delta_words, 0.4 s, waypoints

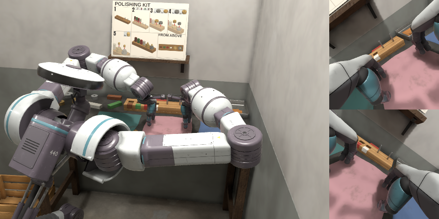R 130 741 1430, 0 100 0, 12 0 99, 46, tips 21 25 153, 30 91 155, 5 91 155. L -55 745 1455, 1 100 1, -12 1 -99, 46, tips 21 -25 153, 30 -91 154, 6 -91 154. Base. Camera 1582, 1 43 91, 100 -3 0

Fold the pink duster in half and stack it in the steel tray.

R left 1 down 21 away 3 tipaway 0 open 1t500500500i500500500m500500500 L left 2 down 18 tipleft 1 open 1t500500500i500500500m500500500 B500500500
